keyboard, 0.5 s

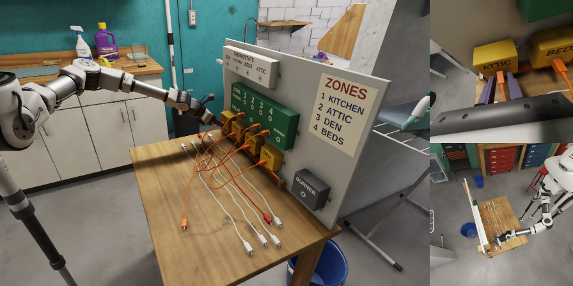R 22 492 991, 70 63 34, 42 1 -91, 26. Base. Camera 585, 0 52 85, 100 0 0

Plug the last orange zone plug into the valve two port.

> a59 r31 s32 k1 e7
